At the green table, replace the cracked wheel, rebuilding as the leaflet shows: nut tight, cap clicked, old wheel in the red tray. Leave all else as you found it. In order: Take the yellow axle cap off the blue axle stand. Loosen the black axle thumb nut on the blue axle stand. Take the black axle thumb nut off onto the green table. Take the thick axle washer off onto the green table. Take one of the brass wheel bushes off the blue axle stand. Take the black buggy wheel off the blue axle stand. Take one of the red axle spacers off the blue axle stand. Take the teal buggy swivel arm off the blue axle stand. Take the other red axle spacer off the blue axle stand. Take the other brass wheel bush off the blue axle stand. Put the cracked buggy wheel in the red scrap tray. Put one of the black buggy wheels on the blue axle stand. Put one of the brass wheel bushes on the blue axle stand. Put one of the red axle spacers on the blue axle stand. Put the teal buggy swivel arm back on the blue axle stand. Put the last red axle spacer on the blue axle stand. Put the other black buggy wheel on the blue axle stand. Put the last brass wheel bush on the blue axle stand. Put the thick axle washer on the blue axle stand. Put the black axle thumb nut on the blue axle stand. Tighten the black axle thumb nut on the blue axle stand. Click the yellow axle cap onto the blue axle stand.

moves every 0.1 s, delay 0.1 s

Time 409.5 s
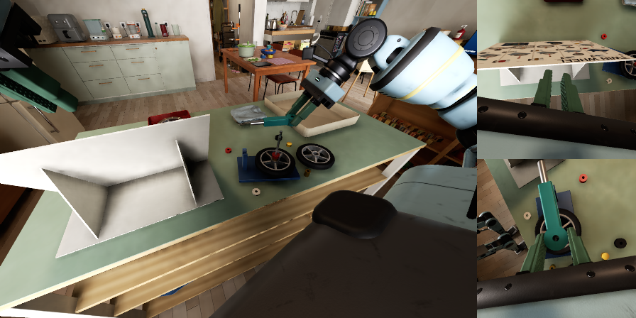C544 R539562351447584496491499600033e623543308 L441526301493585553599500512015e397502215

R503504489
hold
R500500500
hold
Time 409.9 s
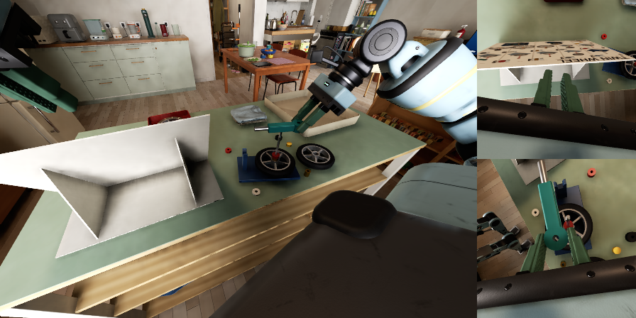C544 R540563345446584497493500600033e625549305 L441526301493585553599500512015e397502215

hold
hold
R491501505
R482502510
R479503512500501500500
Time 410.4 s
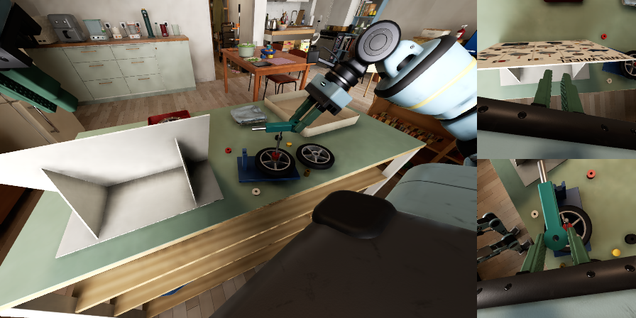C544 R537563347447584496493500600033e625547306 L441526301493585553599500512015e397502215

R481505512
R489508508
R496510503
R499510501
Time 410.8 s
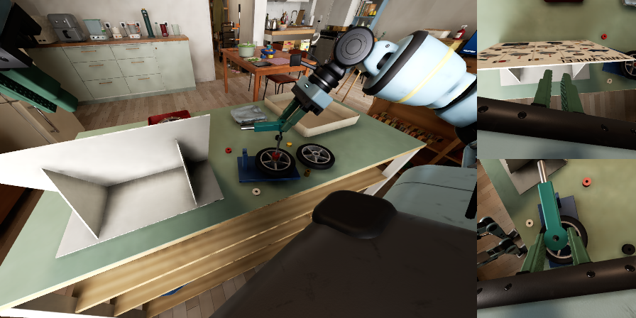C544 R531566350447585497494500600033e621539310 L441526301493585553599500512015e397502215

R500509500
R500507500
hold
hold
R501505500
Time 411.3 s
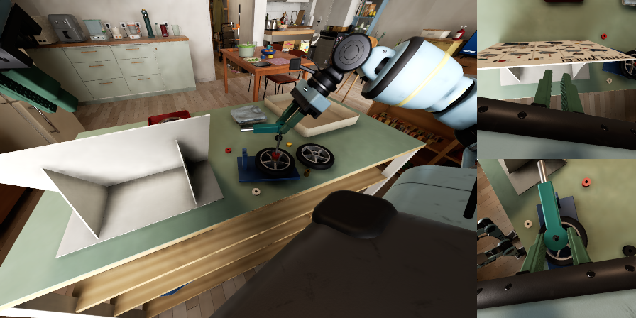C544 R531568351446584497494499600033e622541310 L441526301493585553599500512015e397502215

R502503500
hold
R501503501
R500503501
R499503501
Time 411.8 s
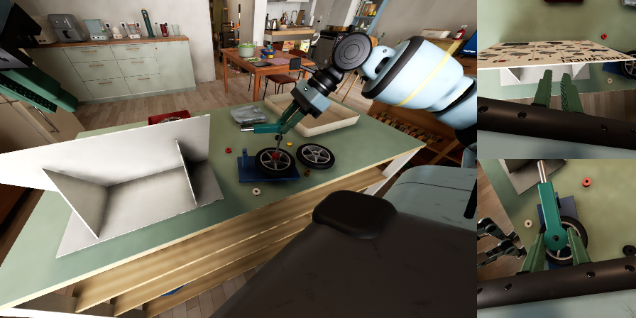C544 R531568351446584497494500600033e622540310 L441526301493585553599500512015e397502215

hold
R499503501
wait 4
R499503500
R499503499
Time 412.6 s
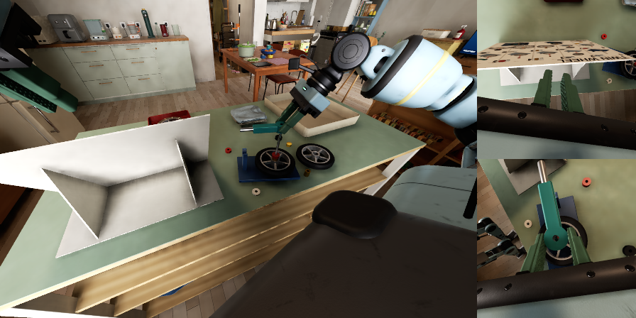C544 R531568351446584497494500600033e621540310 L441526301493585553599500512015e397502215

R500503498
hold
R501503498
hold
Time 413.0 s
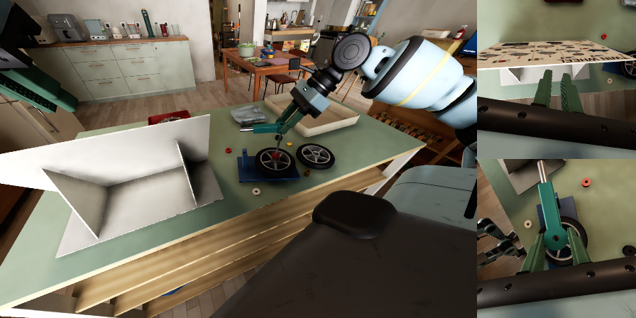C544 R531568351446584497494499600033e621540309 L441526301493585553599500512015e397502215

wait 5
R502503499
R503503500
hold
R501500501
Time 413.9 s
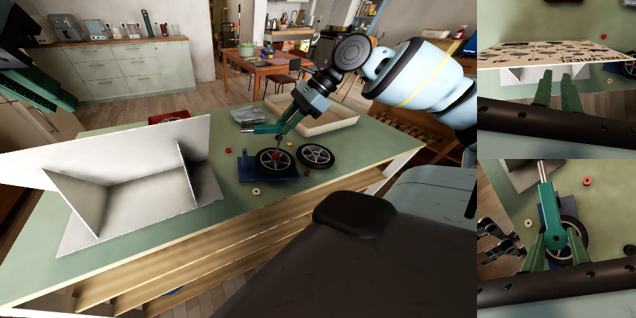C544 R531568350446584497494500600033e622541309 L441526301493585553599500512015e397502215

hold
hold
R500502501
R500504500
hold
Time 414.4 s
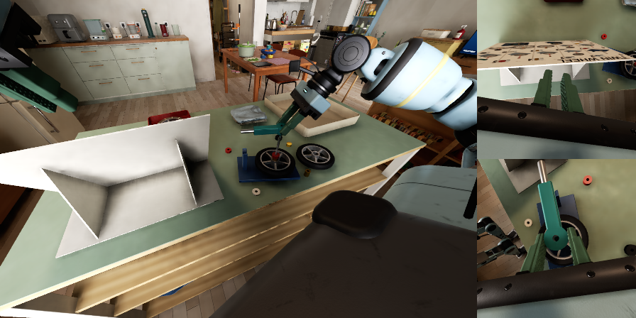C544 R531569350446584497494500600033e622541309 L441526301493585553599500512015e397502215

hold
hold
R500510500
R500522501
